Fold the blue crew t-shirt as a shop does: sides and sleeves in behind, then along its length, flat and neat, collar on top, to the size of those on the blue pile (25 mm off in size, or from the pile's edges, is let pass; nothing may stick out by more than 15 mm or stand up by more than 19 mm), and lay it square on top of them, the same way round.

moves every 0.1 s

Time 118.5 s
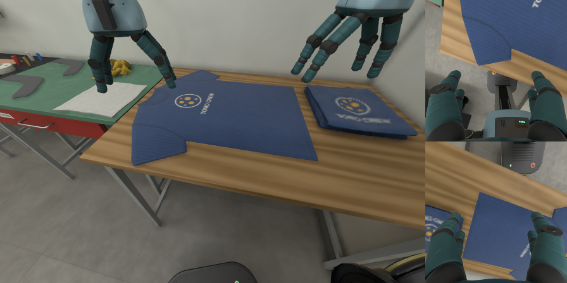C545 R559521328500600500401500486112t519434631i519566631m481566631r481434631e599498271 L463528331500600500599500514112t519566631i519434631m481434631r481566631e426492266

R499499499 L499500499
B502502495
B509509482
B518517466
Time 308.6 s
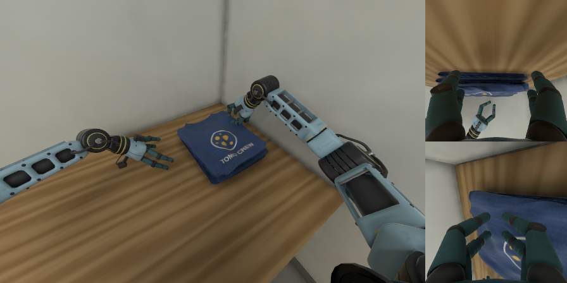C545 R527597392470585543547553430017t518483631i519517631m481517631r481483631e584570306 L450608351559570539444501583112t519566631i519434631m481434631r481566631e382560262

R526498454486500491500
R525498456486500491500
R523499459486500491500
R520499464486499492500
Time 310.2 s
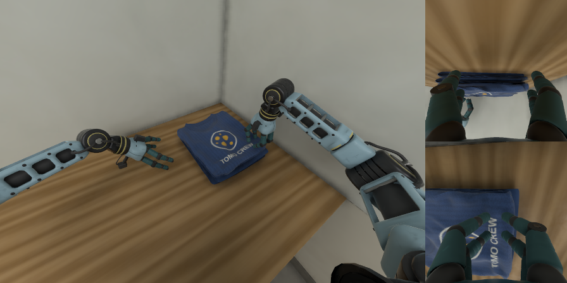C545 R544603361492599510556513418017t518483631i519517631m481517631r481483631e596570299 L450608351559570539444501583112t519566631i519434631m481434631r481566631e382560262

hold
hold
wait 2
R500500499
R500502499
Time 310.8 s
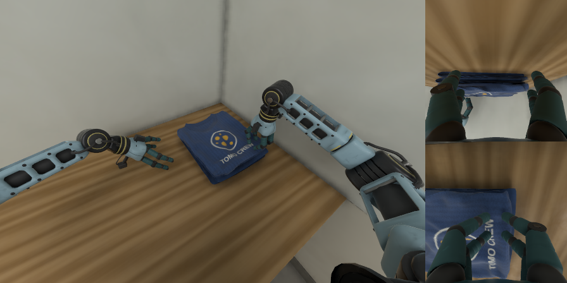C545 R545604360493599508556510418017t518483631i519517631m481517631r481483631e596570299 L450608351559570539444501583112t519566631i519434631m481434631r481566631e382560262

R501505499
R501506499
R501507499
R500507499500499499500
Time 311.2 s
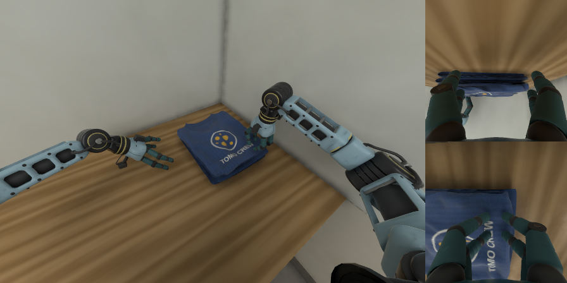C545 R545605360493599508556510418017t518483631i519517631m481517631r481483631e596570299 L450608351559570539444501583112t519566631i519434631m481434631r481566631e382560262

R500507499
R500507499
R500508499
R500508499
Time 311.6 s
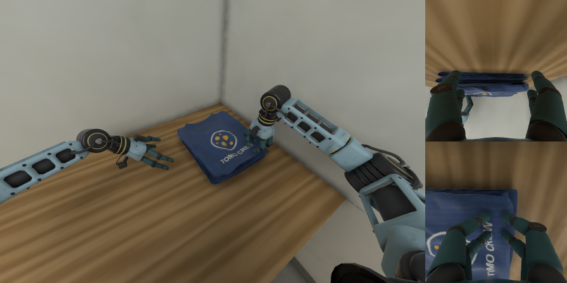C545 R545608360494600508556510418017t518483631i519517631m481517631r481483631e596571299 L450608351559570539444501583112t519566631i519434631m481434631r481566631e382560262

R500507499
R500507499
R501507499500500499500
R501508499
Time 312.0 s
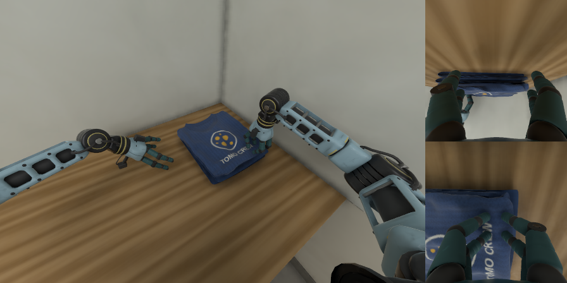C545 R545610360495600508557510418017t518483631i519516631m481517631r481483631e596572298 L450608351559570539444501583112t519566631i519434631m481434631r481566631e382560262

R501507499i500501500
R500506499499500500500
R501500500500500500500
Ri500503501
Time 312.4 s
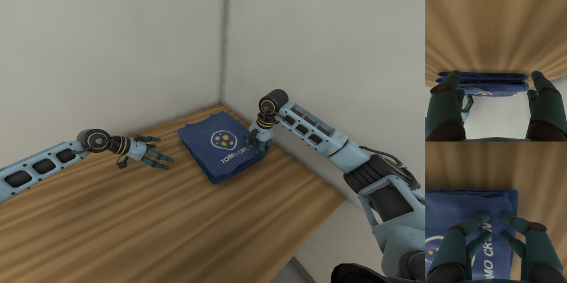C545 R545611360495600508557509418016t518483631i519515630m481516630r481483631e596572299 L450608351559570539444501583112t519566631i519434631m481434631r481566631e382560262

Rm500502501
Ri500503501
R500501499m500502501
Ri500503502
hold
R501501499499500501500
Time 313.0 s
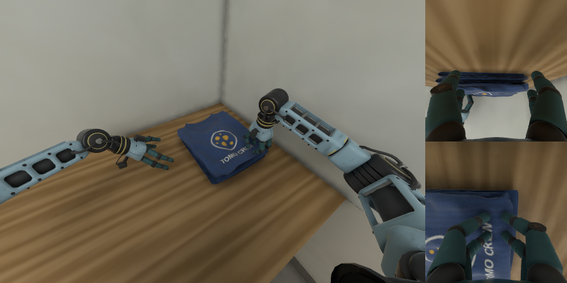C545 R545610360495600508557509418017t518483631i519516631m481517631r481483631e596572299 L450608351559570539444501583112t519566631i519434631m481434631r481566631e382560262

Ri500503501
hold
hold
Ri500504501
Rt501501500m500502501
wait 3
R500496499r500499500
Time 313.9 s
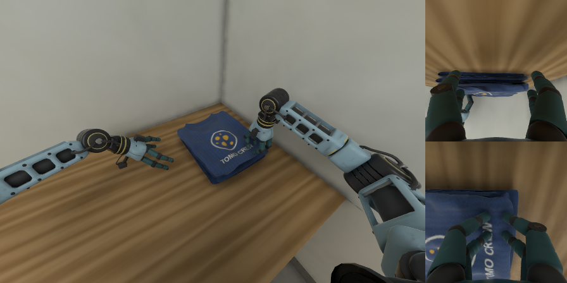C545 R545610360495600507557509418017t519484631i519517631m481517631r481483631e596572299 L450608351559570539444501583112t519566631i519434631m481434631r481566631e382560262

R500491498t499500500
R500486498
R500483498i500502500m500501500
R499483498i500500499m500499500r500501500
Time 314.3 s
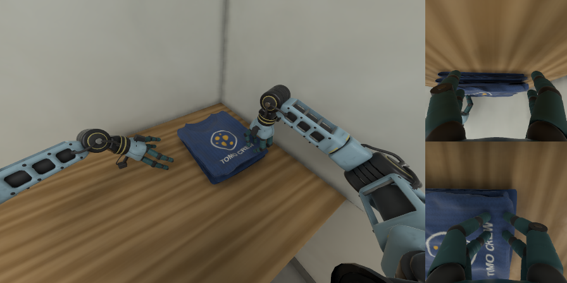C545 R545607360495600507556509418019t518484631i519519632m481518632r481483631e596571299 L450608351559570539444501583112t519566631i519434631m481434631r481566631e382560262

R497485497i500498499m500499499
R490490492t500499500
R482493486500501499500i500498500
R472496479
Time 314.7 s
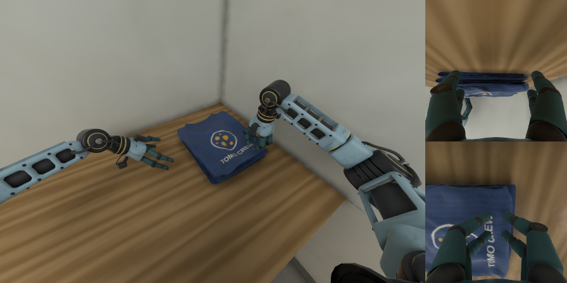C545 R542603358495600507556509418018t518483631i519518631m481517631r481484631e595570300 L450608351559570539444501583112t519566631i519434631m481434631r481566631e382560262

R465498474e492498506
R468499476500500500500e493496506
R475500481e493498505
R484502487
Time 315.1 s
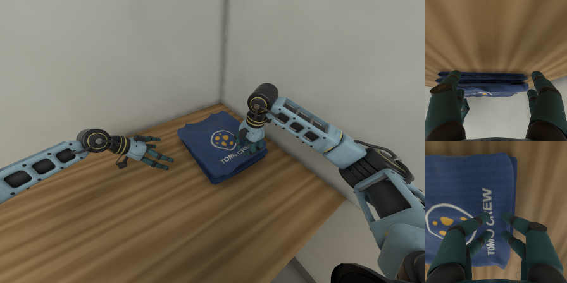C545 R533603352496600508556509418018t518483631i519517631m481517631r481484631e593569302 L450608351559570539444501583112t519566631i519434631m481434631r481566631e382560262

R491504492
R495506495
R498506497
R499505498
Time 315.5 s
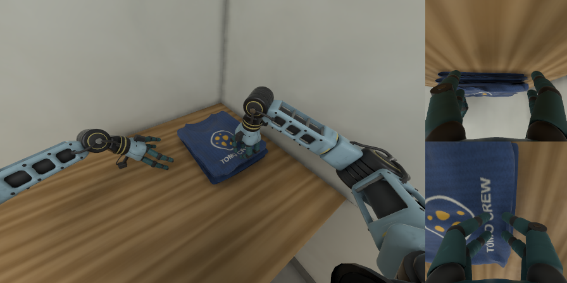C545 R530604349496600507556509418018t518483631i519517631m481517631r481484631e592570302 L450608351559570539444501583112t519566631i519434631m481434631r481566631e382560262

hold
hold
hold
hold
R500501499
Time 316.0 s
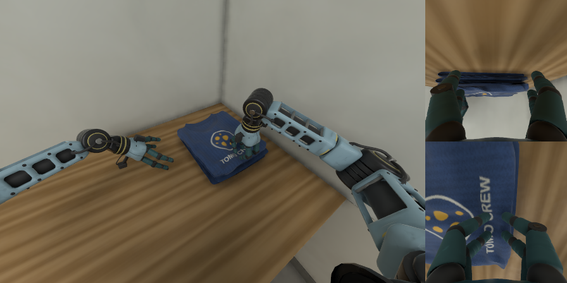C545 R530605349495600507556509418018t518483631i519517631m481517631r481484631e592570302 L450608351559570539444501583112t519566631i519434631m481434631r481566631e382560262

R500503499
R500505499
R501507499
R501507499
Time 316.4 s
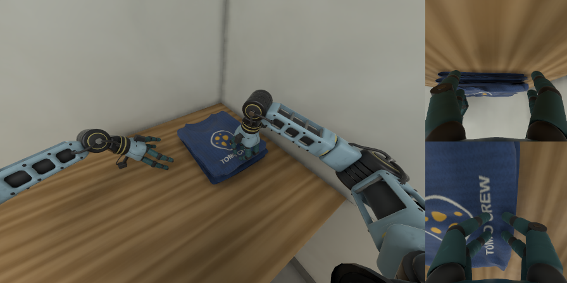C545 R529606349495600507556509418018t518483631i519517631m481517631r481484631e592571301 L450608351559570539444501583112t519566631i519434631m481434631r481566631e382560262

R501507500
R501507500
R500507500
R500507499
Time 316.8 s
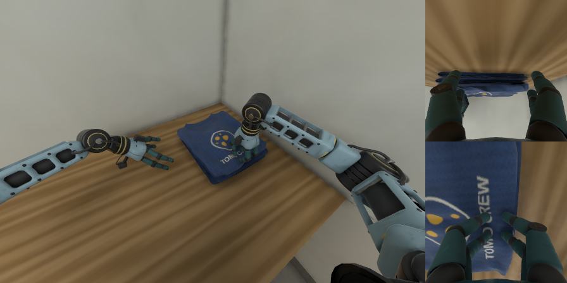C545 R530609349495600507556509418018t518483631i519517631m481517631r481484631e592572301 L450608351559570539444501583112t519566631i519434631m481434631r481566631e382560262

R500508499
R501507499
R501506499
hold
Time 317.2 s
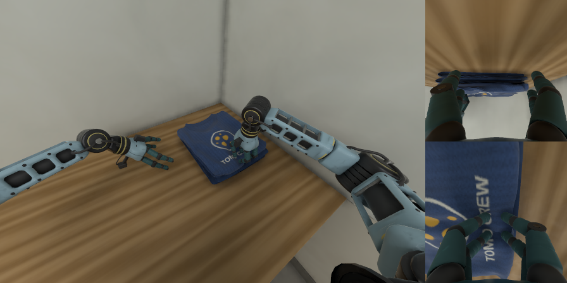C545 R530611349495600507556509418017t518483631i519516631m481517631r481484631e592572301 L450608351559570539444501583112t519566631i519434631m481434631r481566631e382560262

hold
Ri500502501m500500501
hold
Ri500503501m500501501
hold
Ri500504501
hold
Ri500504502m500502501
hold
Ri500504502
Rm500502500
Ri500505502
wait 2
R501496499500499501500
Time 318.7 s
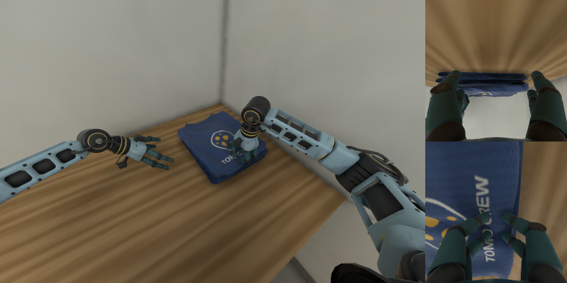C545 R530611349496600507556509418017t518483631i519516631m481517631r481484631e592572301 L450608351559570539444501583112t519566631i519434631m481434631r481566631e382560262

R501490499i500505502
R501485499
R500481498i500504501
R499481498i500500499m500499500
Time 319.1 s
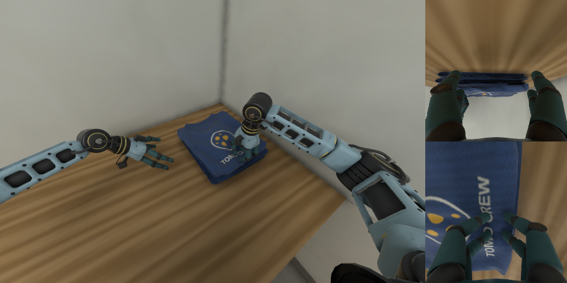C545 R530608349495600507557509418021t518483631i519520633m481518631r481484631e593571301 L450608351559570539444501583112t519566631i519434631m481434631r481566631e382560262

R497483497i500497499
R491488492
R482492486e493495506
R472495479e490494508
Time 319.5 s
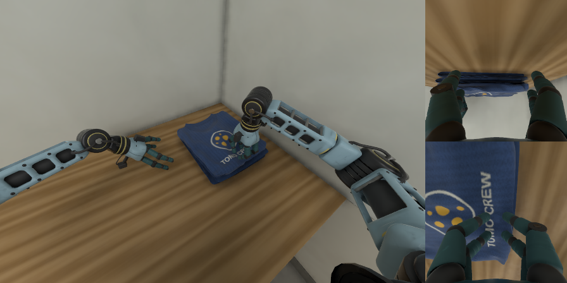C545 R527603347495600507557509418019t518483631i519518632m481517631r481484631e591570302 L450608351559570539444501583112t519566631i519434631m481434631r481566631e382560262

R466497475e485495510
R468499476e487494509
R475500481e489492508
R484502487e493494505
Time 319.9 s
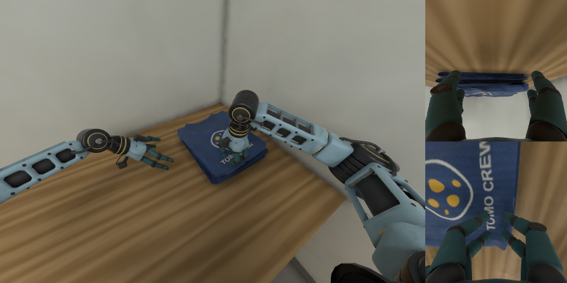C545 R517603340495600508557509418018t518483631i519517632m481517631r481484631e588568305 L450608351559570539444501583112t519566631i519434631m481434631r481566631e382560262

R491504492
R496506495
R498506497
R499505498
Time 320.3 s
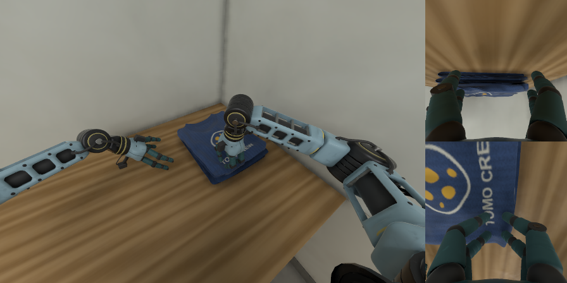C545 R515605338495600507557509418018t518483631i519517632m481517631r481484631e586567306 L450609351559570539444501583112t519566631i519434631m481434631r481566631e382560262

R500502499
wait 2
R501500499
R501502499
R501504499
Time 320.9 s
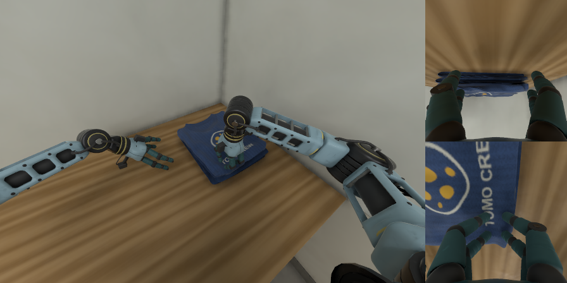C545 R515605338495600507557509418018t518483631i519517632m481517631r481484631e586568306 L450609351559570539444501583112t519566631i519434631m481434631r481566631e382560262

R500506499
R500507499
R500508499
R500508499
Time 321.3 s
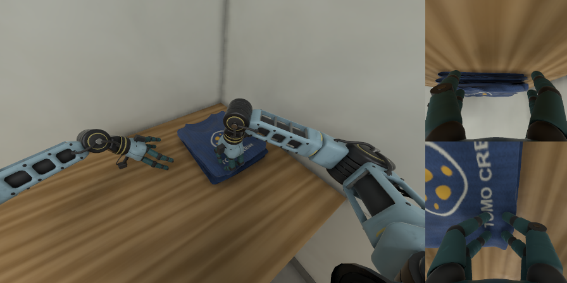C545 R515608338495600507557509418018t518483631i519517632m481517631r481484631e587569305 L450609351559570539444501583112t519566631i519434631m481434631r481566631e382560262

R501507500
R501507500i500499499
R501508500
R500508499
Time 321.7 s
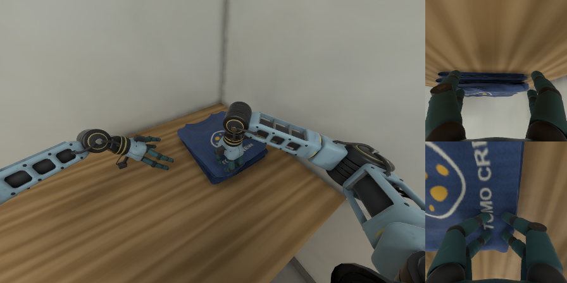C545 R515610339495600507557509418018t518483631i519517631m481517631r481484631e587569305 L450609351559570539444501583112t519566631i519434631m481434631r481566631e382560262

R500508499500501500500
Rr500499500
hold
R501500500500500500500i500501501
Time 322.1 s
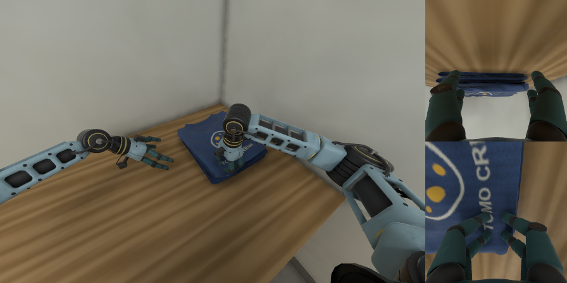C545 R515611339495600507556509418017t518483631i519516630m481516630r481484631e587570305 L450609351559570539444501583112t519566631i519434631m481434631r481566631e382560262

Rt500501500m500501501
Ri500502501
Rm500501501
Rm500501501
Rr500499501
hold
R500501499i500502501
Rt501500500
Rm500501500
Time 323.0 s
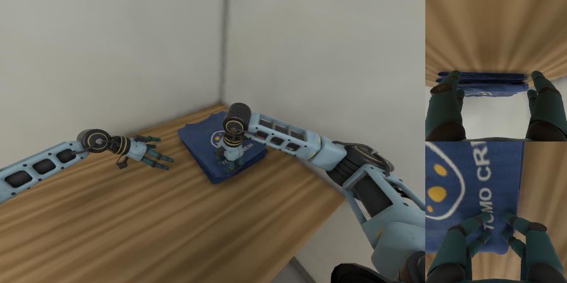C545 R515611339495600507556509418017t519484631i519517631m481517631r481483631e587570305 L450609351559570539444501583112t519566631i519434631m481434631r481566631e382560262

Rr500499500
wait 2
Rt500499500
Rt499499500
hold
R501500499t499491500i500510500m500510500r500490500
R501498499t500476499i500525499m500525499r500476499
R501494499t500461497i500540497m500541497r500460497
R501491499t500453494i500552493m500552493r500455496
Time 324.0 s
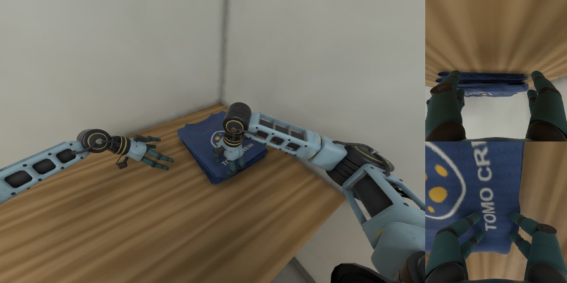C545 R515610339495600507556509418061t518460631i519537631m481538631r481462631e587569305 L450609351559570539444501583112t519566631i519434631m481434631r481566631e382560262

R501488499t500454489i500549488m500546490r500470499
R501486499t500484499i500519498m500517499r500486500
R500484499t500504504i500498503m500498503r500497501
R500483499t500512507i500489506m500490506
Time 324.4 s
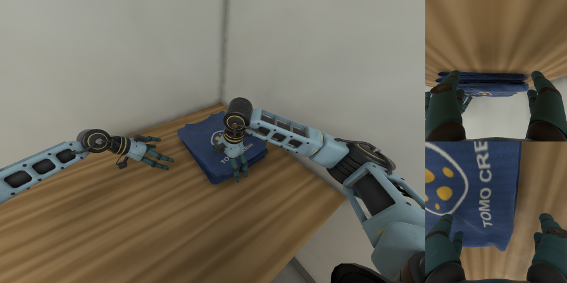C545 R515606338495600507556509418112t518426627i519575627m481573627r481433630e586568306 L450609351559570539444501583112t519566631i519434631m481434631r481566631e382560262

R501482499501500501500t500508504
R502481498502500502500i500495502
R503480498504500503500
R505479497505500503500
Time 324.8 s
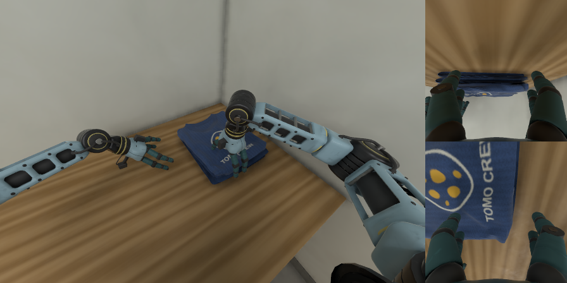C545 R515600338493599509556511418112t518434631i519567631m481567631r481433631e587566306 L450609351559570539444501583112t519566631i519434631m481434631r481566631e382560262

R507478498506500504500
R509477497506500504500
R511477497507500505500
R512477497507500505500
